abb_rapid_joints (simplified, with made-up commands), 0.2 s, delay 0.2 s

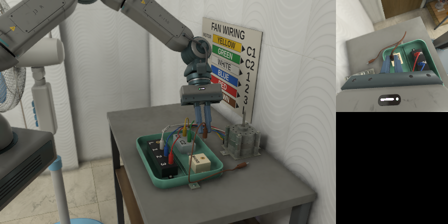R joints 32 52 -35 87 -10 54 110, 276 -524 124, -53 -22 -82, -33 94 -4, 11. Torso joints 552. Base. Camera -452 -597 491, 89 22 -40, 24 -97 0
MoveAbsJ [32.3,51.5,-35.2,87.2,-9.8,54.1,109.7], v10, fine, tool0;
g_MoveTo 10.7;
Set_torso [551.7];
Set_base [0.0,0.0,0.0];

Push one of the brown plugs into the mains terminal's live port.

MoveAbsJ [28.4,60.6,-37.7,85.0,-13.4,54.8,113.8], v200, fine, tool0;
g_MoveTo 0.3;
Set_base [-0.1,0.0,0.0];
